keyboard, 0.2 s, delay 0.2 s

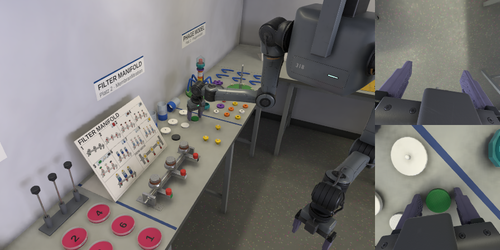R 39 888 1410, -9 98 17, 88 0 47, 62. L 411 842 564, 0 100 0, -65 0 76, 94. Base. Camera 904, 0 56 83, 100 0 0

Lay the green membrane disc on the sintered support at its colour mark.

R> x23
